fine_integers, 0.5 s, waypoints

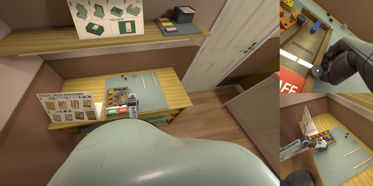R 540 -98 30, 0 0 -100, 96 -29 0, 25, tips 19 32 148, 31 78 150, 8 76 150, -13 49 80. Base. Head -20 57. Camera 96 -24 876, 52 -19 -84, -34 -94 0
53999,-9751,3033,25171,18752,-12,2543,1941,3222,14848,3053,7765,14987,839,7586,15014,-1328,4860,7980,0,0,0,-3502,9898

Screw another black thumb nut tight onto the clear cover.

53995,-9821,3005,25267,18600,2,459,1933,3348,14843,3055,6951,14993,842,7151,14939,-1327,4859,7990,7,0,6,-3441,9898
